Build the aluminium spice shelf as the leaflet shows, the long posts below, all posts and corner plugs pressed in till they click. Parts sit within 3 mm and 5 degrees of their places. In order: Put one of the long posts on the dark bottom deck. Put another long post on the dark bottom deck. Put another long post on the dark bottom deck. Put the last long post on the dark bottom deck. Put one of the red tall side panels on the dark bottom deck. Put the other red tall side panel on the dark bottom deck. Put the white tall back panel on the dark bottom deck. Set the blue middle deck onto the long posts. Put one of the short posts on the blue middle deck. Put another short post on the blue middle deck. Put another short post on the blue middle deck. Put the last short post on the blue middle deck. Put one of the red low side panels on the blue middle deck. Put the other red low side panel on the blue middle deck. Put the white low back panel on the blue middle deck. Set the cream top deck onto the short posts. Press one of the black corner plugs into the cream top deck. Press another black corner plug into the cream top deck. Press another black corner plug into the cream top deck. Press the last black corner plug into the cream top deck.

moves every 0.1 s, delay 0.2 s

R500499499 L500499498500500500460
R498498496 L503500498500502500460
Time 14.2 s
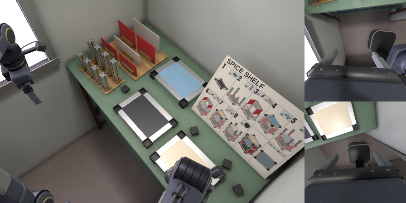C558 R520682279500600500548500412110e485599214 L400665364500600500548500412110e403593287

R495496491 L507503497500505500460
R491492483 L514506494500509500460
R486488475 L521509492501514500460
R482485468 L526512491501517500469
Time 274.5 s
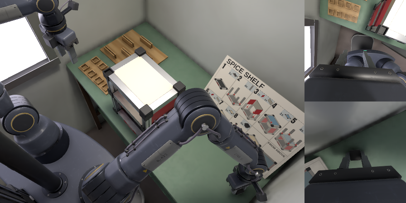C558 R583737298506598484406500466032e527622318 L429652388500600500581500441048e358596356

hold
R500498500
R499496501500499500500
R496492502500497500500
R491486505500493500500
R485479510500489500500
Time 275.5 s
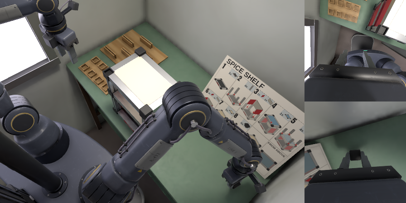C558 R575726303510598486416500446032e516611315 L429652388500600500581500441048e358596356

R476474517500481501500
R477474517500481501500
R476474517500481500500
R476474516500481500500
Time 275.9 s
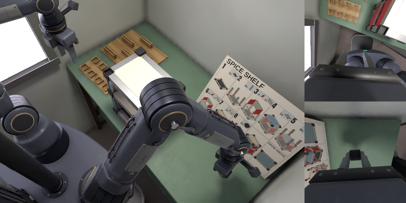C558 R566716311513599489435500424032e504601309 L429653388500600500581500441048e358596356

R477474517500481500500
R477475516500481500500
R476474516500481500500e480489473
R476474516499481500500e484492470
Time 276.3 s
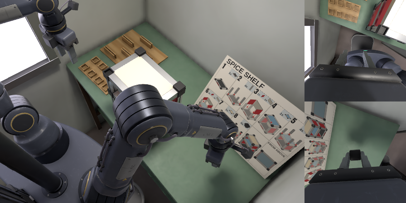C558 R556705318516598494459501409032e493594298 L429653388500600500581500441048e358596356

R476474517499481501500
R476474517500481501500
R476474517501481500500
R476475516500481500500
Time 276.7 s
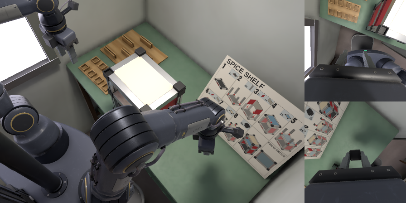C558 R546694326517598498486500401032e488592283 L429653388500600500581500441048e358596356

R476475516500481500500
R476474517500481500500
R476474517500481500500
R476474517500481500500
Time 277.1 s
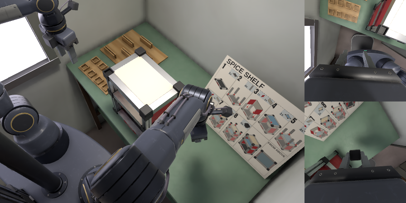C558 R535681334518598504518500402032e492595267 L429652388500600500581500441048e358596356

R476474517500481501500
R475474517500481501500
R475474517500481500500
R476474517500481500500
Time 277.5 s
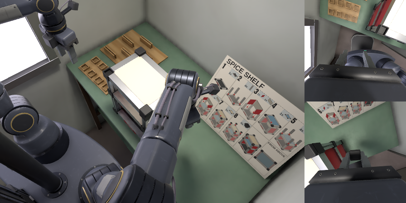C558 R526672341516598508542500409032e495597263 L429652388500600500581500441048e358596356

R476477516500481500500
R475479517500480500500
R475484517500480500500
R475490517500481500500
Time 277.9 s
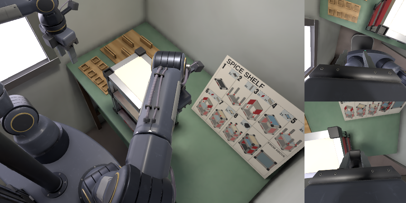C558 R516662348513598512566500425032e495597265 L429652388500600500581500441048e358596356

R476494516500481500500
R475496516500481500500
R475497517500481500500
R475499517500481500500
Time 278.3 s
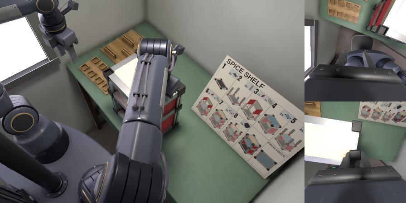C558 R504659357509598515586500449032e491594270 L429652388500600500581500441048e358596356

R476500516500481500500
R475500516500480500500e486495514
R475500516501480501500e485496514
R475500516501481501500
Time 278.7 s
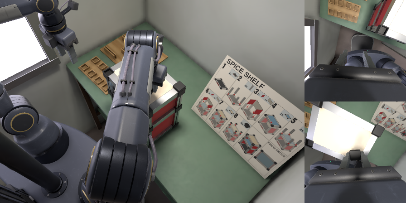C558 R495659363505599516596499473032e486592276 L429653388500600500581500441048e358596356

R476500515500481500500
R475500516500481500500
R475500516500481500500
R476500515501481500500
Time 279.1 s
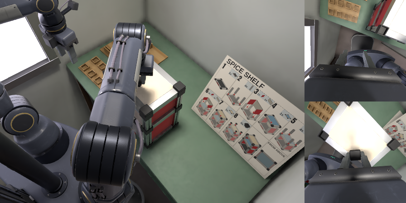C558 R485659370500599517600500501032e480591283 L429652388500600500581500441048e358596356

R476500515501481500500
R476500515500481500500
R475500516500480500500
R476500515500481500500
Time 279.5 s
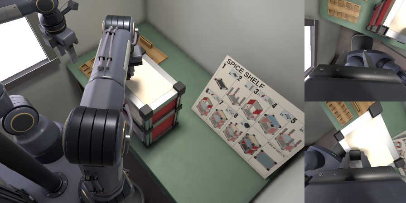C558 R475659377495599517596500529032e476590290 L429652388500600500581500441048e358596356

R476500514500481500500
R477500514500482501500
R479502513501484501500
R485505509501488500500
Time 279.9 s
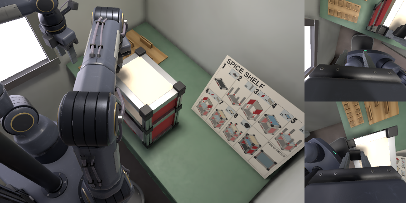C558 R465659384491599514584500554032e472591298 L428653389500600500581500441048e358596356

R491506505500492500500
R496506502
R499503499
R499501498501500500500
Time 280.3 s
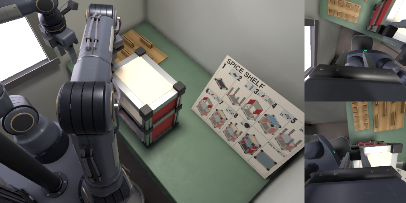C558 R460662388489599513576500565032e471592303 L428653389500600500581500441048e358596356

hold
hold
hold
hold
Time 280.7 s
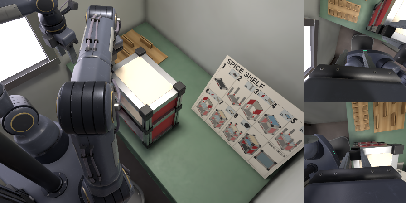C558 R460662388489598514576500565032e471592302 L428653389500600500581500441048e358596356

hold
R501500497
hold
hold
R500499499
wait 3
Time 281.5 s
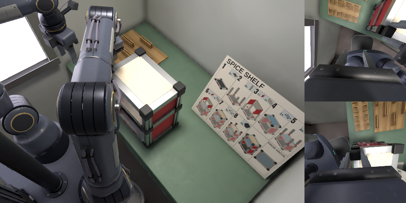C558 R460663387489598514576500565032e471592302 L428653389500600500581500441048e358596356

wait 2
R500503499
R499508500
R499511500e495500504
R499511500
R499511499
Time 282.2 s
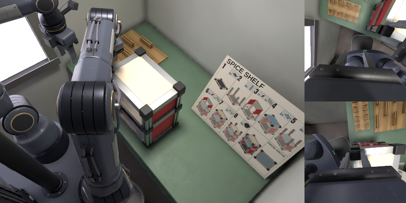C558 R460666388489598513576500565032e471592303 L429653389500600500581500441048e358596356

R500510498
R500508498
hold
hold
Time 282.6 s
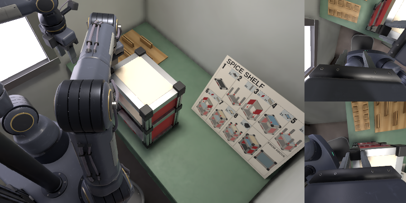C558 R460668388488598514576499565032e470591303 L428653388500600500581500441048e358596356

R500507499
R500509499
R500511499
R499510499
R499512499
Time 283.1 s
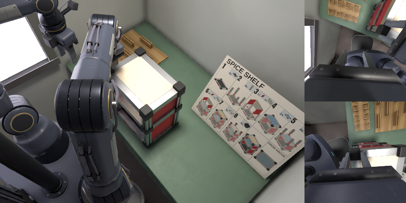C558 R460669388488598514576500565032e470592304 L428652388500600500581500441048e358596356

R499513499
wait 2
R500507499
R500502498
R500501498
hold
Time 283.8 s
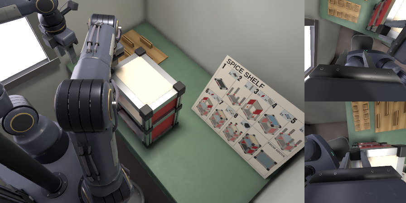C558 R460669388488598514576500565032e470592304 L428653389500600500581500441048e358596356

hold
R500501498500500500520
hold
hold
hold
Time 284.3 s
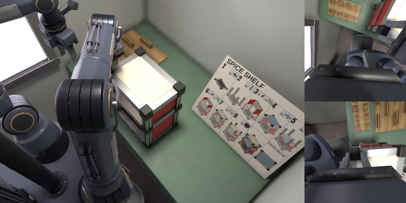C558 R460669387488598514576500565048e470592304 L428652389500600500581500441048e358596356

R501500500
R501494499
R502487498500501500500
R504481494499504499500
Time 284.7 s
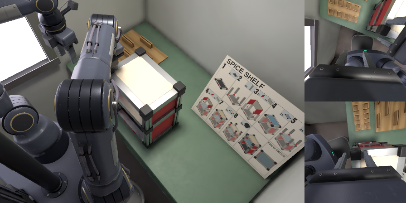C558 R460668388489598514576500565052e470592304 L428653389500600500581500441048e358596356

R508480489499508499500
R512484483499513499500
R516491478498516499500
R518494476498518499500
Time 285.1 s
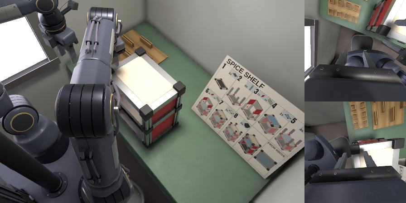C558 R463661384491599514583500556052e472591298 L428652389500600500581500441048e358596356

R519495475498518499500
R519495476498518499500
R518496476497518499500
R518496476497518499500
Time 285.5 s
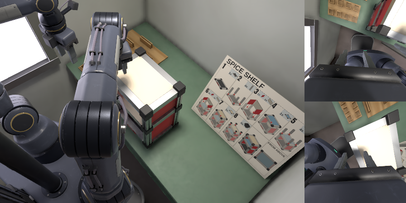C558 R471659374496599512595500532052e476590289 L428652389500600500581500441048e358596356

R519495475497519499500
R518495476497518500500
R518495476498518500500
R518496476498518500500
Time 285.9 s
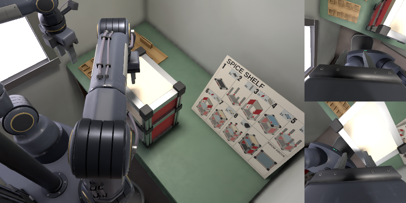C558 R479657364499600509600500505052e482591281 L429652388500600500581500441048e358596356

R518496476497518500500
R518495475497519500500
R517495476497518500500
R517495476497518501500
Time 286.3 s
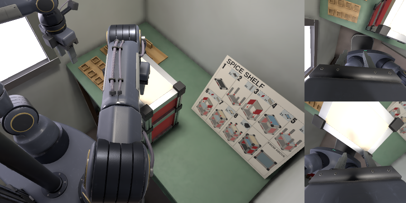C558 R486655354501600506598500478052e489593272 L429652388500600500581500441048e358596356

R517496476497518501500
R517496476498518501500
R515496478498517501500e518511484
R512496483498513500500
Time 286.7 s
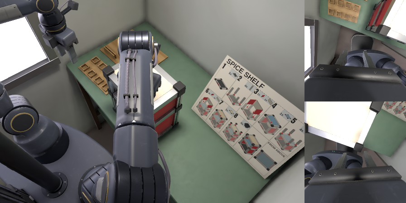C558 R495653343500600502587500450052e495597265 L429652388500600500581500441048e358596356

R507497490499507500500
R503498495499504500500
hold
R499500499500500500500
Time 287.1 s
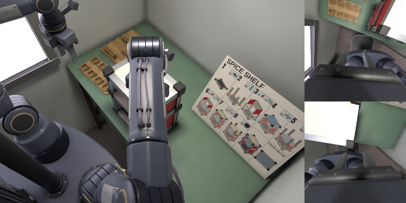C558 R497652339500600500581500442052e500600261 L429652388500600500581500441048e358596356

hold
hold
hold
hold
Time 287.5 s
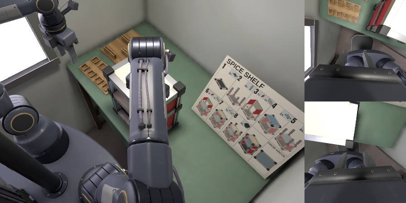C558 R497653339500600500581500442052e500600261 L429652388500600500581500441048e358596356

hold
hold
R499500501
hold
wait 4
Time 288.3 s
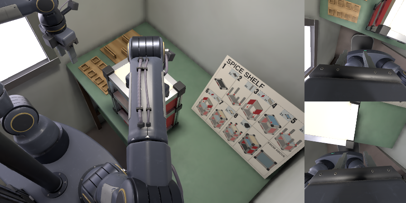C558 R497653339500600500581500442052e499599261 L429652388500600500581500441048e358596356

hold
hold
hold
hold
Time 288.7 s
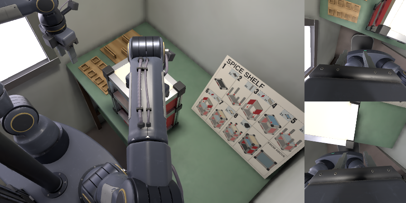C558 R497653339500600500581500442052e499599261 L429652388500600500581500441048e358596356

hold
hold
hold
hold
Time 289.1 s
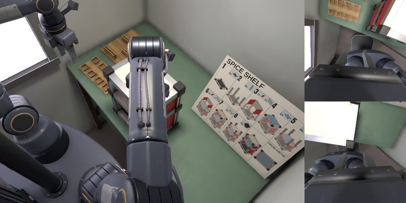C558 R497653339500600500581500442052e499599261 L429652388500600500581500441048e358596356

done
